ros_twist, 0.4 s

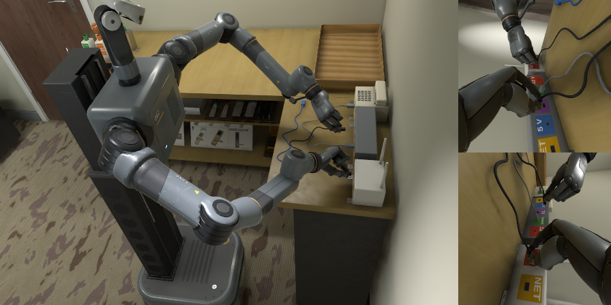R 657 54 52, 75 -7 -66, 23 96 16, 0, tips 17 36 123, 24 57 125, 6 45 64, -14 43 57. L 638 243 80, 70 -3 -71, -11 98 -15, 0, tips 17 -36 124, 25 -59 124, 6 -45 64, -13 -42 57. Base. Camera 559 -811 1002, -22 68 -70, 97 18 -14

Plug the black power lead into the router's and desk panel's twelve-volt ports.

right_twist: {linear: {x: 0.000, y: -0.002, z: 0.001}, angular: {x: 0.00, y: 0.00, z: -0.01}}
right_gripper: {position: 0.000}
right_thumb: {thumb_x: 0.002, thumb_y: 0.021, thumb_z: -0.013}
right_index: {index_x: -0.003, index_y: -0.018, index_z: -0.013}
right_middle: {middle_x: 0.000, middle_y: 0.000, middle_z: 0.000}
right_ring: {ring_x: 0.000, ring_y: 0.000, ring_z: 0.000}
left_twist: {linear: {x: 0.000, y: 0.000, z: 0.000}, angular: {x: 0.00, y: 0.00, z: 0.00}}
left_gripper: {position: 0.000}
left_thumb: {thumb_x: 0.000, thumb_y: 0.000, thumb_z: 0.000}
left_index: {index_x: 0.000, index_y: -0.004, index_z: 0.002}
left_middle: {middle_x: 0.000, middle_y: 0.000, middle_z: 0.000}
left_ring: {ring_x: 0.000, ring_y: 0.000, ring_z: 0.002}
cmd_vel: {linear: {x: 0.000, y: 0.000}, angular: {z: 0.000}}
